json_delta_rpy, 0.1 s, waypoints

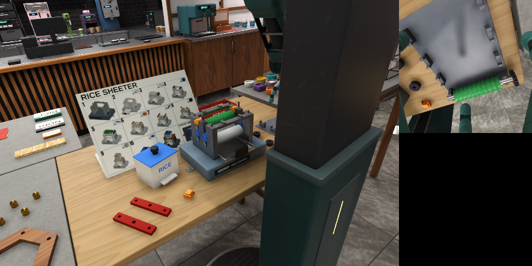R 227 -423 917, -1 1 -100, -86 -51 0, 148, tips 0 -82 152, 71 41 153, -72 41 152. Base. Camera -301 429 1311, 72 -50 -48, -60 -79 -7

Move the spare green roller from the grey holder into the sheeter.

{"arm": {"position": {"x": -0.6, "y": 0.7, "z": 0.4}, "rotation": {"roll": -0.3, "pitch": -0.2, "yaw": 0.1}, "thumb": {"thumb_x": 0.0, "thumb_y": 0.1, "thumb_z": 0.0}, "index": {"index_x": 1.0, "index_y": 0.2, "index_z": -0.1}, "middle": {"middle_x": 0.1, "middle_y": -0.5, "middle_z": 0.1}}, "base": {"forward": -20.4, "left": -0.3, "turn_left": 1.6}}
